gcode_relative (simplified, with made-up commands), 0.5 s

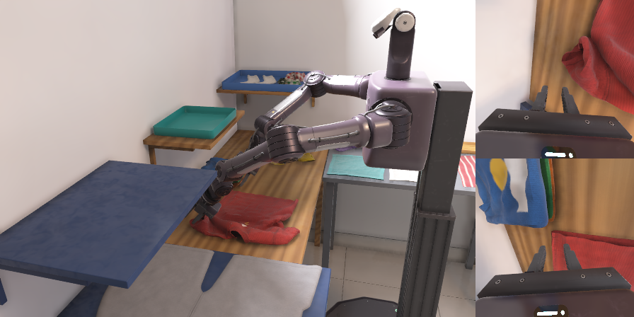R 649 -157 847, 47 6 -88, -88 3 -47, 35. L 723 191 854, 64 -8 -77, -77 -7 -63, 28. Base. Camera 161 1365 1624, 28 -88 -39, -96 -29 -3

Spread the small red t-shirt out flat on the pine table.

T1 G91 G1 X-37.8 Y-6.7 Z29.6 A-1.0 B6.3 C0.5 S36.2
T2 G91 G1 X-57.2 Y10.0 Z30.9 A-6.2 B9.5 C12.9 S39.8
